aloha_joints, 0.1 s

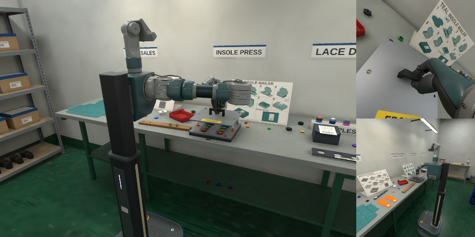R joints 81 80 -86 128 54 -72 63, 462 -285 135, -6 -4 -100, 99 -16 -5, 0, tips 15 41 123, 24 55 125, 7 51 125, -10 43 56, -22 42 51. Torso joints 718. Base. Camera -795 -733 603, 81 47 -35, 49 -87 -4
[1.414, 1.396, -1.510, 2.242, 0.938, -1.256, 1.092, 0.00, 0.015, 0.041, 0.123, 0.024, 0.055, 0.125, 0.007, 0.051, 0.125, -0.010, 0.043, 0.056, -0.022, 0.042, 0.051, 0.718, 0.000, 0.000, 0.000]

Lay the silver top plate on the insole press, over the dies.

[1.442, 1.386, -1.581, 2.238, 0.906, -1.207, 1.091, 0.00, 0.016, 0.057, 0.117, 0.022, 0.047, 0.122, 0.006, 0.044, 0.121, -0.010, 0.043, 0.056, -0.022, 0.042, 0.051, 0.716, 0.000, 0.000, 0.000]
